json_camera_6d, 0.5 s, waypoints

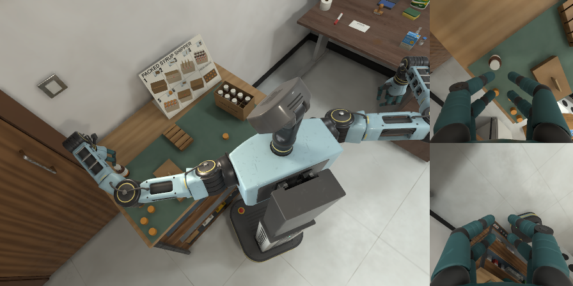R 790 -198 1111, 12 46 88, 4 88 -47, 20, tips 19 -18 131, 19 18 131, -19 18 131, -19 -18 131. L -482 86 1092, 17 39 91, 97 -25 -7, 20, tips 19 18 131, 19 -18 131, -19 -18 131, -19 18 131. Base. Camera 1148, -12 -46 -88
{"right": {"position": [0.790, -0.198, 1.111], "rotation": [0.992, -0.097, -0.086, 0.045, 0.880, -0.473], "gripper": 0.020, "thumb": [0.019, -0.018, 0.131], "index": [0.019, 0.018, 0.131], "middle": [-0.019, 0.018, 0.131], "ring": [-0.019, -0.018, 0.131]}, "left": {"position": [-0.482, 0.086, 1.092], "rotation": [-0.199, -0.887, 0.417, 0.965, -0.251, -0.072], "gripper": 0.020, "thumb": [0.019, 0.018, 0.131], "index": [0.019, -0.018, 0.131], "middle": [-0.019, -0.018, 0.131], "ring": [-0.019, 0.018, 0.131]}, "base": [0.000, 0.000, 0.000]}

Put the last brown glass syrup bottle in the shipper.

{"right": {"position": [0.791, -0.198, 1.111], "rotation": [0.992, -0.097, -0.086, 0.045, 0.881, -0.472], "gripper": 0.020, "thumb": [0.019, -0.018, 0.131], "index": [0.019, 0.018, 0.131], "middle": [-0.019, 0.018, 0.131], "ring": [-0.019, -0.018, 0.131]}, "left": {"position": [-0.498, 0.086, 1.091], "rotation": [-0.096, -0.876, 0.472, 0.988, -0.141, -0.061], "gripper": 0.020, "thumb": [0.019, 0.018, 0.131], "index": [0.019, -0.019, 0.131], "middle": [-0.019, -0.019, 0.131], "ring": [-0.019, 0.019, 0.131]}, "base": [0.000, 0.000, 0.000]}
